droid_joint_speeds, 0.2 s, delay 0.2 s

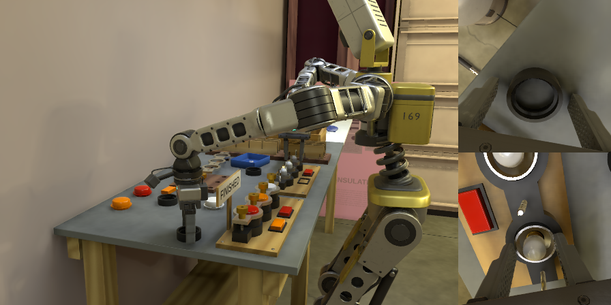R joints 108 46 -120 136 -94 69 -2, 295 -157 59, 0 1 -100, 100 -2 0, 44. L joints 97 71 -117 78 -83 71 34, 436 496 18, 0 0 -100, 48 -87 0, 80. Torso joints 410. Base. Camera 65 1339 417, 30 -93 -22, -95 -31 0

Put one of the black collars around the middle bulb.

[0.00, 0.00, 0.00, 0.00, 0.00, 0.00, 0.00, 0.60, 0.00, 0.00, 0.00, 0.00, 0.00, 0.00, 0.00, 0.51, 0.000, 0.000, 0.000, 0.00]
